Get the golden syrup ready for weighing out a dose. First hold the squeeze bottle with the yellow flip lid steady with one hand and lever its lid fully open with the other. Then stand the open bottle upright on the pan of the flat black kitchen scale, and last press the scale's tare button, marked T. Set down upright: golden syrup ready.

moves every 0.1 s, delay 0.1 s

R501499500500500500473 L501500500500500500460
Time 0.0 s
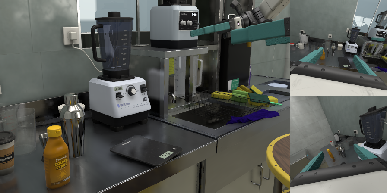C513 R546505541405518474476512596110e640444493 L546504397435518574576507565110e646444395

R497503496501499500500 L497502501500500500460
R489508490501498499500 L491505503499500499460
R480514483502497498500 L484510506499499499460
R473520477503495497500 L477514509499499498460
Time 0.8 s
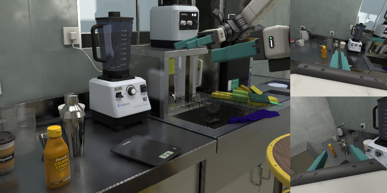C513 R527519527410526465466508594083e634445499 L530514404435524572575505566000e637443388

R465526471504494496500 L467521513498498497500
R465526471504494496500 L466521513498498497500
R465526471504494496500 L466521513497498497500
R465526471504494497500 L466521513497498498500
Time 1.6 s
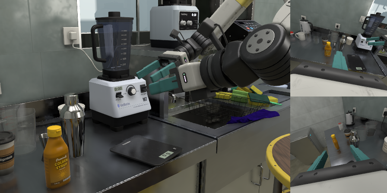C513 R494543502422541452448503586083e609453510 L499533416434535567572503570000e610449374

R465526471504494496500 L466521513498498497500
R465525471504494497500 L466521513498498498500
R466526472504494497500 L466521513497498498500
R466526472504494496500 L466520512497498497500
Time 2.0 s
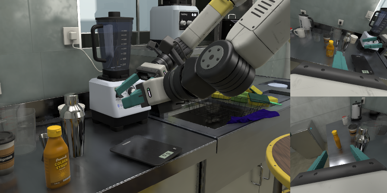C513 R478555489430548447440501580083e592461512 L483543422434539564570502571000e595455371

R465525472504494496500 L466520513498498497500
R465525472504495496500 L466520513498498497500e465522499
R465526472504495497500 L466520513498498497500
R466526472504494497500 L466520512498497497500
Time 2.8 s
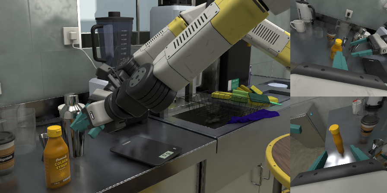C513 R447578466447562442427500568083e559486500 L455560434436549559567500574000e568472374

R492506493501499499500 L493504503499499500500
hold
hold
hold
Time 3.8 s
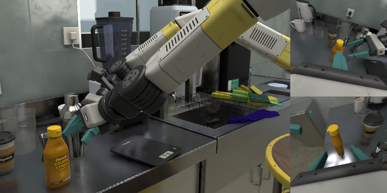C513 R444580463449563442425500567083e555491497 L452562435435550557566500575000e565475376

R501499500
R500501499
R496507494500499500500
R491514487500497500500
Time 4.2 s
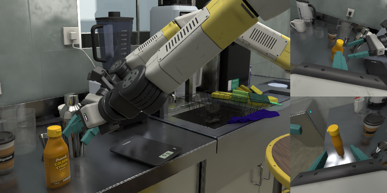C513 R443580463449563442425500567083e555492497 L452562435435550557566500575000e565475376

R485521481500497500500
R482525477500498500500
R483525476500499501500
R485522479
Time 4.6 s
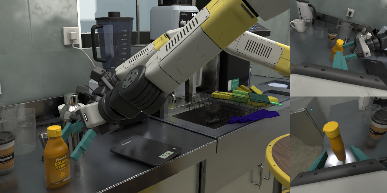C513 R436591454452564440423501563083e548503492 L452562435435550557566500575000e565475376

R488515484
R492510489
R497504495
hold
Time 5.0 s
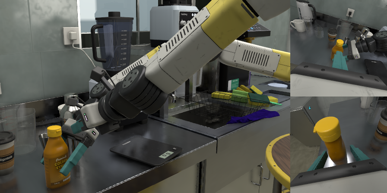C513 R431597448451563440423500563083e544513487 L452562435435550557566500575000e565475376

hold
hold
R501499501500500500495 L499502503
L496505506501499501500
R502500500 L494508508502498502500
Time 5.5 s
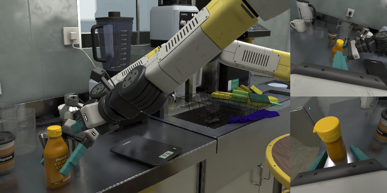C513 R431597448451563440423500563083e544514487 L452562435435550557566500575000e564475376

L493510508503498503500
R501499500500500500495 L492510509503498504500
L491511511502498504500
R502499500500500500495 L491511511502498503500
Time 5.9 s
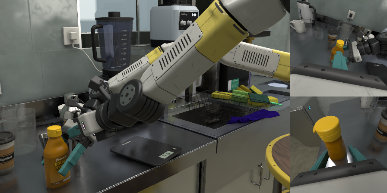C513 R431597448451563440423500563073e543514487 L448567439432545558564500577000e560480376

L492511510502498503500
R502498500500500500495 L492509509502498503500
R501499500 L493508507502498503500
R501499500500500500495 L496506507502499502500
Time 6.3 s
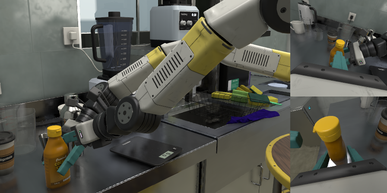C513 R431597448451563440423500564063e544514487 L444572443428540557562500578000e555485381

L497504504501499501500
R502499500500500500495 L499501502501499501500
hold
R501499500500500500495
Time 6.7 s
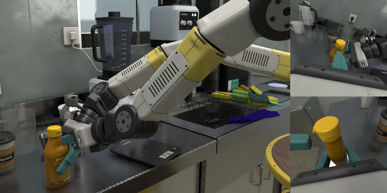C513 R431597448451564440423500564053e544514487 L442574445427537557561500579000e553488383

hold
R502499500500500501495
hold
R502499500500500500495
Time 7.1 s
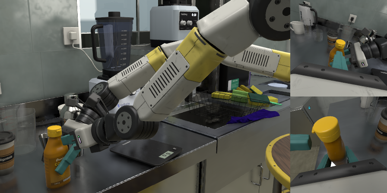C513 R431597448451563440423500564045e544514487 L442574445426537557561500579000e553488383

hold
hold
hold
hold
L496499504
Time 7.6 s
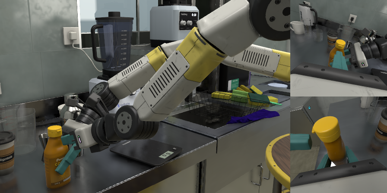C513 R431597448451564440423500563045e544514487 L442574445426537557561500579000e553488383

L492498507
L493496507
L495494505
L498493503500501500500
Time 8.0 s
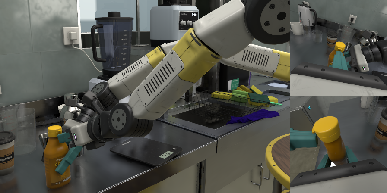C513 R431597448451564440423500564045e544513487 L439573448427537557561500579000e551489384

L500492501
L500491500
L499488502
L497484504500500501500
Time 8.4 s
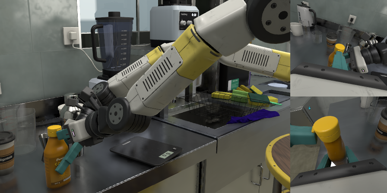C513 R431597448451564440423501564045e544514487 L438570448427538557562500579000e552489384

L496486504499500500500
L495489506498500498500
L493490508498500497500
L490492509497500496500
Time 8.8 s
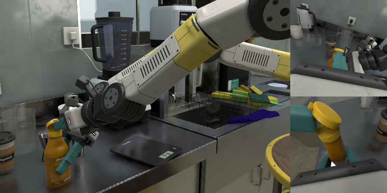C513 R431597448451564440423500563045e544514487 L435564451428540557562500579000e553487384

L488494509497500496500e492511503
L488496509497499496500
L489499510497499496500
L489499510497500497500
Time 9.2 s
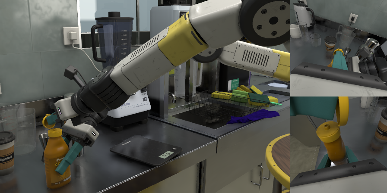C513 R431597448451564440423500563045e544513487 L430563455430547554562500579000e551490387

L489499510497500497500
L491500508498500497500
L494500507498500498500
L497500503499499499500
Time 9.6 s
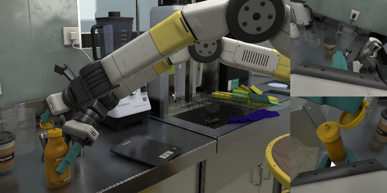C513 R431597448451564440423501564045e544513487 L425563459433552553562500578000e549491402

L500498501
L505493497500500499500
L511486493499500498500
L520483486497500497500
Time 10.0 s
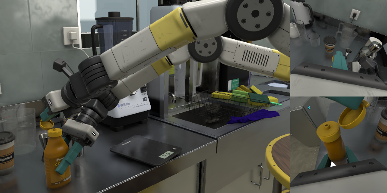C513 R431597448451564440423500564045e544513487 L425561458434554552562500579000e550490405

L528485479497500496500
L534489473496500495500
L538494471496500494500
L537496474496500495500
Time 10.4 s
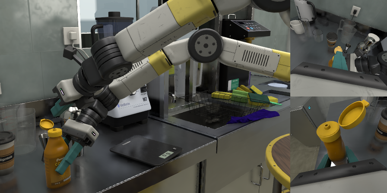C513 R431597448451564440423500563045e544514487 L437555449437560549561500579000e558478403

L532497476496500495500
L524498482
L516499489499500497500
L508500495499500498500
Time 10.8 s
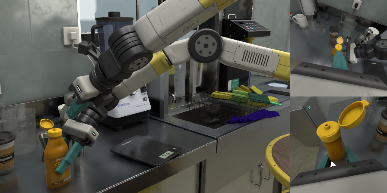C513 R431597448451564440423500563045e544514487 L449554440440566546561500579000e568468399

L504500499
hold
L501499499
R501497500 L502499500
R501490500 L509502505500501500500
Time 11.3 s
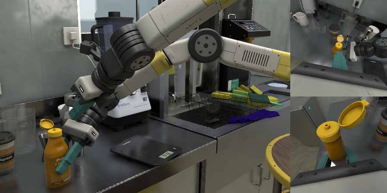C513 R431597448451564440423500564045e544514487 L450554439441567546561500579000e569467399

R502481500 L517506510
R506472504 L526511516500502500500
R512469510500501500500 L532514521499503500500
R521476520500503500500 L537516524499503499500
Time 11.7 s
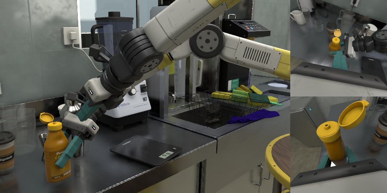C513 R432591449451564440423500564045e545509487 L457557443442567547563500578000e571465398

R529486527500504500500 L539518525500503499500
R531494529500504500500 L537517524500503500500
R529496526500504500500 L533516521500503500500
R526497524500504500500 L532515519500503499500e498502494
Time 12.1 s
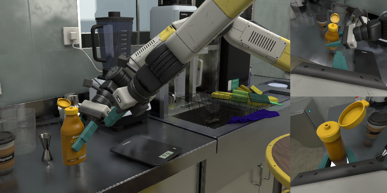C513 R442584459447563443427500568045e553493495 L473565453445568548566501575000e574463392

R524497521499503500500 L529513517e504495522
R523498520499502499500 L526511518500502500500e506493532
R523498521500503499500 L526511517499502500500e505495528
R527497526501504500500 L532514519499503499500e506496530
